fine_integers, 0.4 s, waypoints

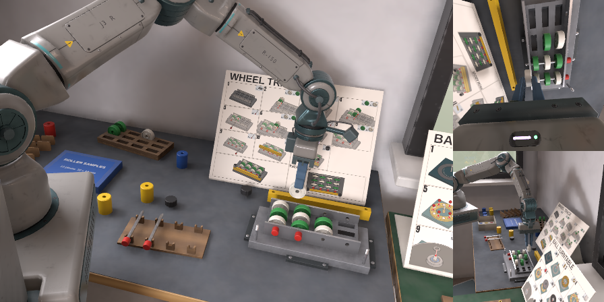R 236 -576 114, 1 0 -100, -90 45 -1, 13. Base. Camera -526 -219 648, 85 -20 -50, -19 -98 7
23623,-57619,11376,-16503,26654,-90,1310,0,0,0

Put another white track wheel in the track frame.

18712,-62872,9878,-16826,26492,-174,611,-2,-2,1
